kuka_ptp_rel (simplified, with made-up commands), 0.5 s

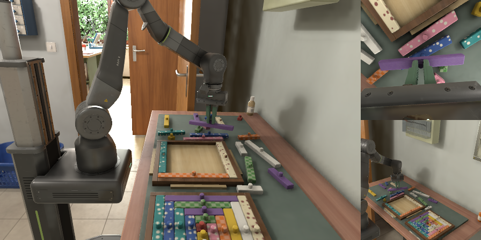R joints -21 26 93 -1 59 -43, 498 91 93, 4 -1 -100, -90 43 -4, 10. Torso joints 501. Base. Camera 326 -776 427, 5 93 -36, 100 -4 4

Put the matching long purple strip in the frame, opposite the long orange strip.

PTP_REL {A1 8.25, A2 -8.31, A3 12.58, A4 0.46, A5 -5.29, A6 -26.70}
GRIP(8.0)
